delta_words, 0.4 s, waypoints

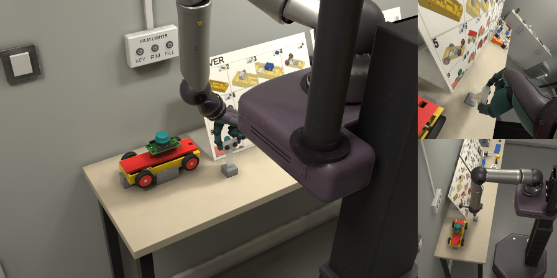R 56 773 1087, 0 100 0, 86 0 50, 28, tips 15 15 124, 16 73 125, 6 43 64, -10 41 57, -22 41 52. Base. Camera 884, 0 57 82, 100 1 0

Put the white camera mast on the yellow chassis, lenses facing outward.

R left 23 up 64 away 12 ccw 19 close 15t501516498i502485497m500501498r500502499l500501499 B500500500
